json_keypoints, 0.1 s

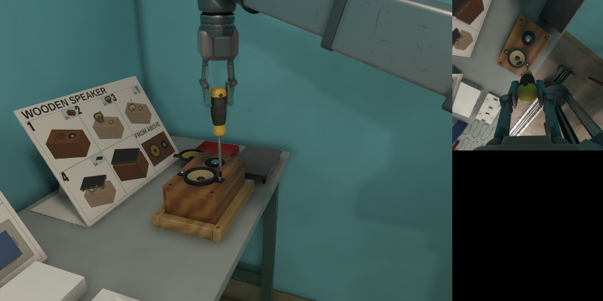R 701 -328 294, 4 -7 -100, -83 -56 0, 32. Base. Camera 438 286 466, 34 -85 -40, -93 -37 -1
{"arm": {"points": [696.0, -320.0, 414.0, 722.7, -313.7, 294.3, 679.6, -343.2, 294.5]}, "base": [0.0, 0.0, 0.000]}

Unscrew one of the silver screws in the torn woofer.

{"arm": {"points": [692.7, -325.8, 407.9, 709.1, -308.6, 288.3, 695.2, -349.5, 288.3]}, "base": [0.0, 0.2, 0.000]}
